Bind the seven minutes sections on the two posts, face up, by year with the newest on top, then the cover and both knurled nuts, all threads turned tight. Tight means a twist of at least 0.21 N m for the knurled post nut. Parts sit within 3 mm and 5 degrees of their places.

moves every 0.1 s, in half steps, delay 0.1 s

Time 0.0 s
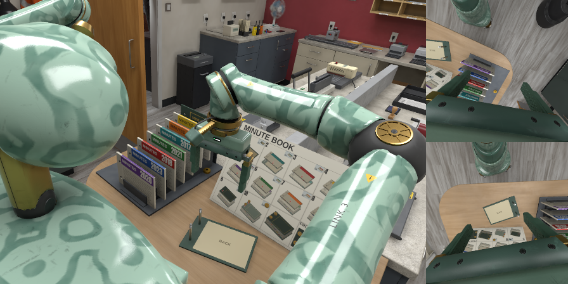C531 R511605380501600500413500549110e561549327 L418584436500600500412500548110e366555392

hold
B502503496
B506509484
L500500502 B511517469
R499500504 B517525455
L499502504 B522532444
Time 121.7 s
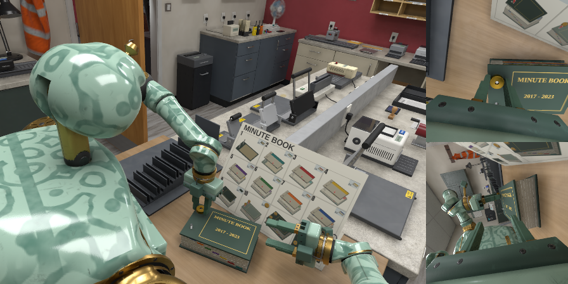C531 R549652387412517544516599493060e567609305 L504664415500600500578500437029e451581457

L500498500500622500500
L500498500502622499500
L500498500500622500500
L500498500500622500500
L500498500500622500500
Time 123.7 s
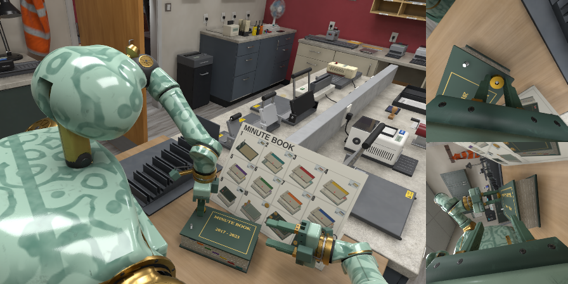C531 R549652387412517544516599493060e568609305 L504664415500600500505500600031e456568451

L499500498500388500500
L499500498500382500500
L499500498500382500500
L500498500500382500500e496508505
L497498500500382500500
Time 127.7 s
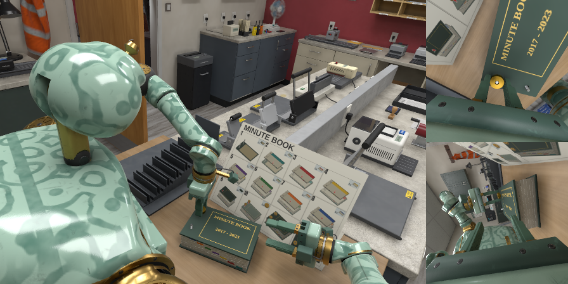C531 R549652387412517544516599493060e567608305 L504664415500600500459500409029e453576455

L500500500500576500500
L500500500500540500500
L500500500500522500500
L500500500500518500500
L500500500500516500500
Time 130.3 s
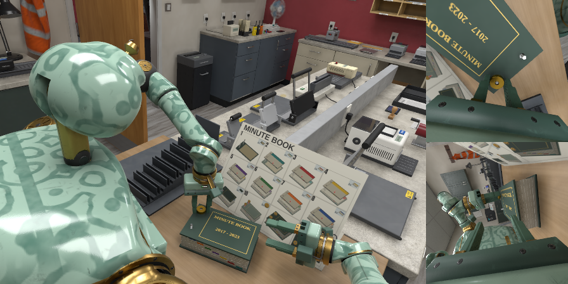C531 R549652387412517544516599493060e567608305 L504664415500600500401500484045e454573453

L499498498
L499498498500494500500
L499492498500476500500
L500484500500450500500
L498470501500420500500
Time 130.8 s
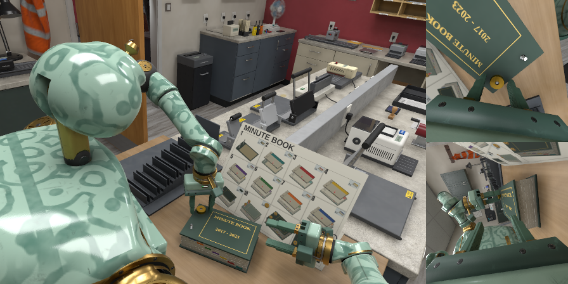C531 R549652387412517544515599493060e567608305 L504664415500600500403500476046e454573453

L497456502500396500500
L495444514500386500500
L493438528500382500500
L492444549500382500500e452478513
L491454567500382500500e446482515
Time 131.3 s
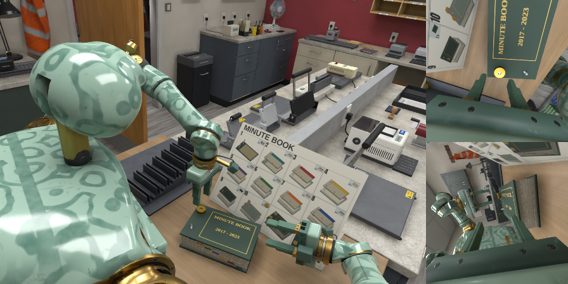C531 R549652387412517544515599493060e567608305 L504652418500600500458500409046e447570456

L492472579500382500500
L495486584500382500500
L498498587501382502500
L501502587501384502500
L502506586501384502500
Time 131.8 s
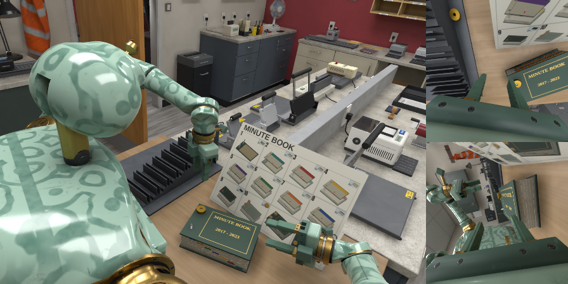C531 R549652387412517544516599492060e567608305 L502645439500600499560499420046e435570460

L502506586500382500500
L501506587500382500500e489512506
L501504587503382500500
L505508586504382502500
L511516582508388504500
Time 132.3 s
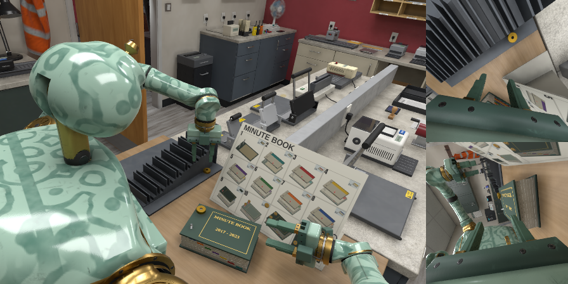C531 R549652387412517544516598492060e567608305 L503647462500600499599500516046e432574462

L523530573516408511500
L531542562522434516500
L531556544520466517500
L522562533515490514500
L508558521510502507500
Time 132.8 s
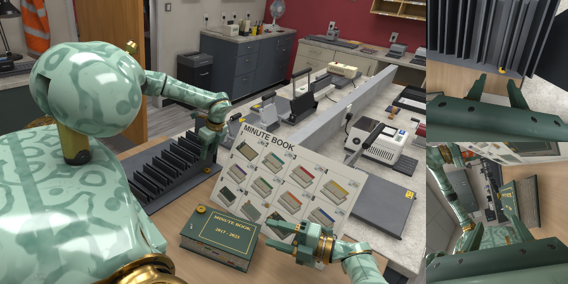C531 R549652387412517544516598492060e567608305 L508656479488599508563501577046e447580458

L500548510
L497534502503502500500
L498522501
hold
L499502498
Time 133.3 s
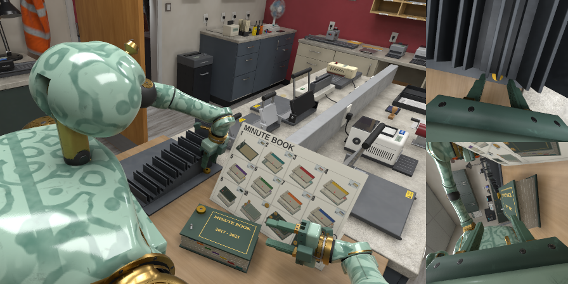C531 R549652387412517544516598492060e567608305 L509668483484598513563500577046e452587457

hold
hold
hold
L498506501
L497516502
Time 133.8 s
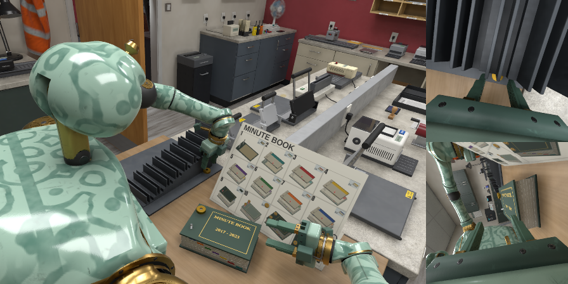C531 R549652387412517544515599492060e567608305 L509668483484598513564500577046e452588457

L497528502500502500500
L495534504
L495530504
L497520502
L498510501500502500500
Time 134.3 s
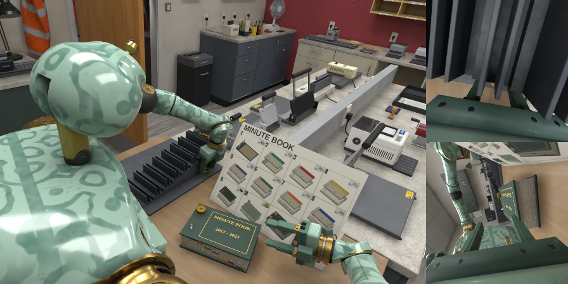C531 R549652387412517544516599492060e567608305 L508675484484598513564500577046e453592457

hold
hold
hold
L500498500500500500460
L500498500500500500460
L499500498500500500468
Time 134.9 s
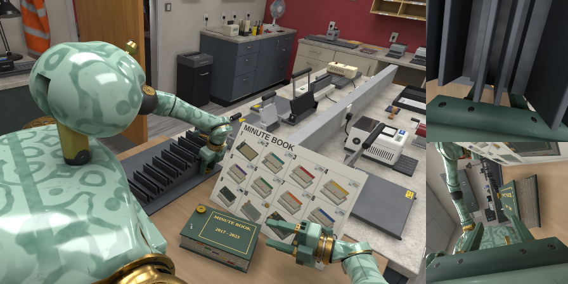C531 R549652387412517544516599492060e567608305 L508676484484598513565500576031e453593457

hold
L499492498
L500482497500502500500
L502460496502504499500
L502438493500506500500
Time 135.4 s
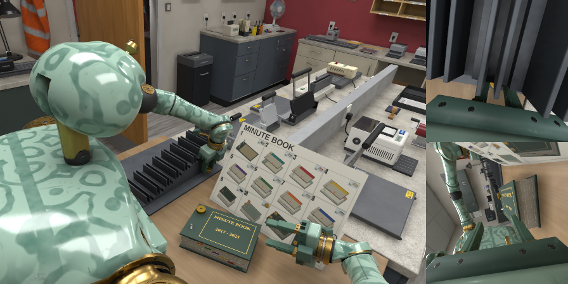C531 R549652387412517544515599492060e567608305 L508675484484598513565500576028e453592457

L498414487500508500500
L486402475500508500500
L470400463498508501500
L453406451498508501500e444424505
L447416440498506501500e437432503
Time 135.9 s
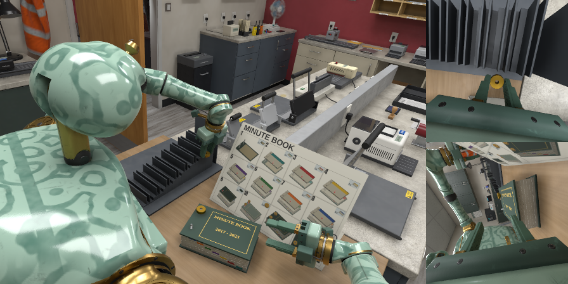C531 R549652387412517544515599493060e567608305 L505651478486598515571499570028e445577459

L449424429498506501500
L458436414498508501500
L471452402500508503500
L488470391500508503500
L505488386498508501500
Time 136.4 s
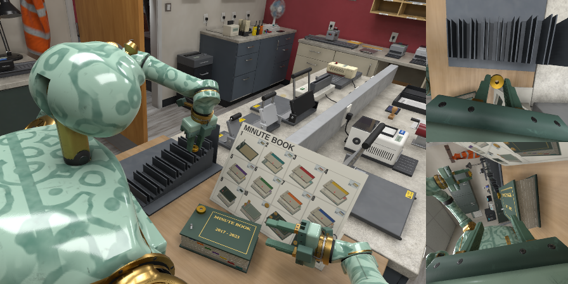C531 R549652387412517544515599493060e567608305 L494634457487598517576499565028e432563458

L512504383498508501500
L515512384498508501500
L515520384498508501500
L513526385497508500500
L510536387497508500500e573512470
